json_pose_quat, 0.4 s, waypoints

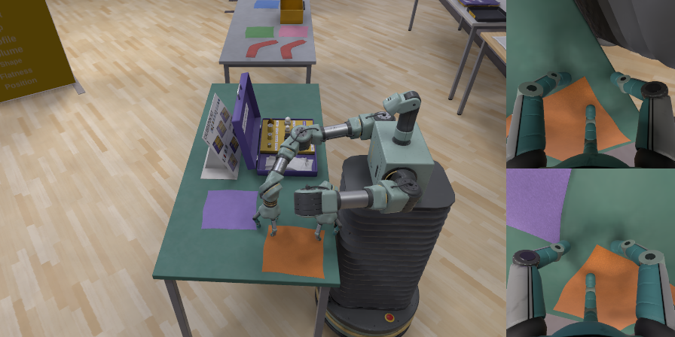R 536 100 16, 5 2 -100, -100 8 -5, 67, tips 0 -42 146, 36 20 146, -36 21 147. L 290 118 17, -4 3 -100, -100 9 4, 67, tips 0 42 147, 35 -21 147, -36 -21 146. Base. Camera 475 1233 1354, 8 -75 -66, -100 -7 -4
{"right": {"position": [0.536, 0.100, 0.016], "rotation": [0.026, -0.677, 0.736, -0.009], "gripper": 0.067, "thumb": [0.000, -0.042, 0.146], "index": [0.036, 0.020, 0.146], "middle": [-0.036, 0.021, 0.147]}, "left": {"position": [0.290, 0.118, 0.017], "rotation": [0.007, 0.675, -0.737, -0.024], "gripper": 0.067, "thumb": [0.000, 0.042, 0.147], "index": [0.035, -0.021, 0.147], "middle": [-0.036, -0.021, 0.146]}, "base": [0.000, 0.000, 0.000]}

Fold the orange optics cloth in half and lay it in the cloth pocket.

{"right": {"position": [0.535, 0.103, 0.014], "rotation": [0.028, -0.677, 0.735, -0.008], "gripper": 0.055, "thumb": [0.000, -0.034, 0.146], "index": [0.032, 0.018, 0.146], "middle": [-0.030, 0.017, 0.147]}, "left": {"position": [0.291, 0.122, 0.015], "rotation": [0.007, 0.676, -0.736, -0.030], "gripper": 0.054, "thumb": [0.000, 0.034, 0.147], "index": [0.030, -0.017, 0.147], "middle": [-0.030, -0.017, 0.147]}}
